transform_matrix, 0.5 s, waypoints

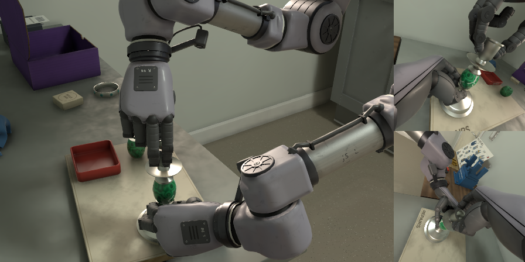R 587 -122 167, 0 -1 -100, 52 85 -1, 20, tips 14 29 124, 22 66 125, 5 63 124, -11 40 61, -27 38 56. L 590 -117 58, -18 -85 -50, -97 22 -3, 15, tips 15 -29 124, 21 -56 125, 5 -63 126, -12 -43 56, -28 -40 51. Base. Camera 870 392 562, -48 -71 -52, -83 56 0
right matrix: -0.855 0.519 0.001 0.587 0.519 0.855 -0.007 -0.122 -0.005 -0.005 -1.000 0.167; gripper: 0.020; thumb: 0.014 0.029 0.124; index: 0.022 0.066 0.125; middle: 0.005 0.063 0.124; ring: -0.011 0.040 0.061; little: -0.027 0.038 0.056
left matrix: -0.135 -0.975 -0.179 0.590 -0.484 0.222 -0.846 -0.117 0.865 -0.028 -0.502 0.058; gripper: 0.015; thumb: 0.015 -0.029 0.124; index: 0.021 -0.056 0.125; middle: 0.005 -0.063 0.126; ring: -0.012 -0.043 0.056; little: -0.028 -0.040 0.051
base: 0.000 0.000 0.000

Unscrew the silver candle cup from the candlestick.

right matrix: -0.891 -0.453 -0.005 0.587 -0.453 0.891 -0.002 -0.122 0.005 0.001 -1.000 0.168; gripper: 0.005; thumb: 0.016 0.044 0.120; index: 0.021 0.059 0.123; middle: 0.005 0.059 0.123; ring: -0.011 0.042 0.057; little: -0.027 0.038 0.052
left matrix: -0.125 -0.974 -0.186 0.587 -0.487 0.224 -0.844 -0.117 0.864 -0.015 -0.503 0.055; gripper: 0.002; thumb: 0.020 -0.057 0.113; index: 0.020 -0.040 0.118; middle: 0.005 -0.054 0.123; little: -0.027 -0.039 0.051
